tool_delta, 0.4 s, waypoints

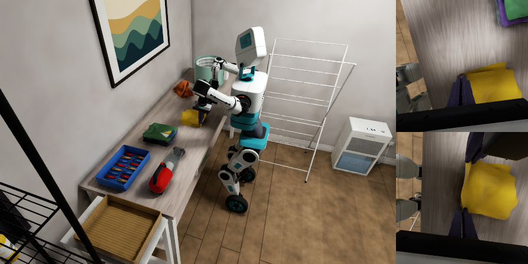R 65 1060 1582, -20 98 5, -91 -20 35, 4. L 14 1061 1452, -8 100 5, -93 -10 35, 3. Base. Camera 1111, 0 62 78, 100 0 0

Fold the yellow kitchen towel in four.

R500490509500500500496 L501491510503500500503 B500500500
